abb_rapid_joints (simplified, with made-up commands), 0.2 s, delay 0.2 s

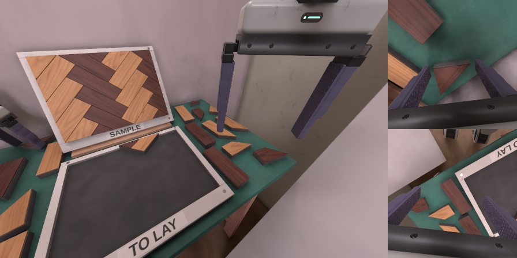R joints 140 24 -101 93 -44 98 -112, 364 -81 233, 0 0 -100, 0 100 0, 128. L joints 99 79 -86 54 -93 92 158, 428 692 29, 17 1 -98, -7 100 0, 91. Torso joints 372. Base. Camera 156 12 373, 79 11 -60, 14 -99 0
T_ROB_R: MoveAbsJ [140.0,24.0,-101.2,93.3,-44.2,98.0,-112.0], v10, fine, tool0;
T_ROB_R: g_MoveTo 128.0;
T_ROB_L: MoveAbsJ [98.7,79.1,-85.8,53.9,-92.6,91.8,158.3], v10, fine, tool0;
T_ROB_L: g_MoveTo 91.1;
Set_torso [372.0];
Set_base [0.0,0.0,0.0];

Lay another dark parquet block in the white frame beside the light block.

T_ROB_L: g_MoveTo 65.3;
Set_base [-0.1,0.0,0.0];
